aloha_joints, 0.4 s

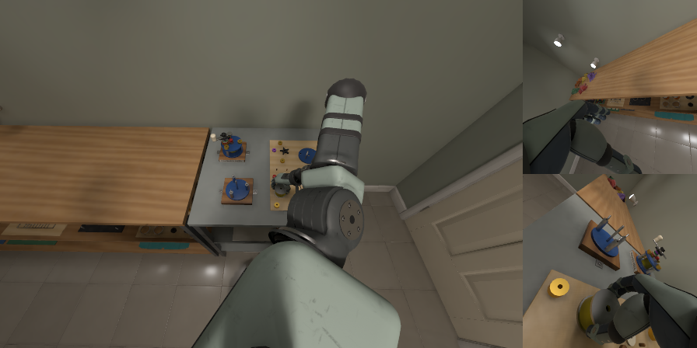R joints 130 67 -46 119 -46 16 -91, 258 -434 40, -1 0 -100, 100 9 -1, 47, tips 13 7 104, 20 68 105, 5 65 105, -8 34 55. L joints 151 49 52 106 67 -10 -37, 511 276 422, 0 0 -100, -100 0 0, 81, tips 13 10 103, 18 -89 104, 3 -89 105, -11 -90 102. Torso joints 813. Base. Head -54 55. Camera 95 -59 735, 33 -46 -82, -81 -59 0
[2.630, 0.858, 0.911, 1.844, 1.175, -0.167, -0.640, 1.00, 0.013, 0.010, 0.103, 0.018, -0.089, 0.104, 0.003, -0.089, 0.105, -0.011, -0.090, 0.102, 2.277, 1.164, -0.804, 2.071, -0.802, 0.287, -1.589, 0.59, 0.013, 0.007, 0.104, 0.020, 0.068, 0.105, 0.005, 0.065, 0.105, -0.008, 0.034, 0.055, 0.813, 0.000, 0.000, 0.000, -0.945, 0.961]

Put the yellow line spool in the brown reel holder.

[2.630, 0.858, 0.911, 1.844, 1.175, -0.167, -0.640, 1.00, 0.013, 0.010, 0.103, 0.018, -0.089, 0.104, 0.003, -0.089, 0.105, -0.011, -0.090, 0.102, 2.277, 1.164, -0.804, 2.072, -0.801, 0.287, -1.589, 0.36, 0.014, 0.021, 0.104, 0.020, 0.060, 0.104, 0.005, 0.059, 0.103, -0.008, 0.034, 0.052, 0.813, 0.000, 0.000, 0.000, -0.944, 0.961]
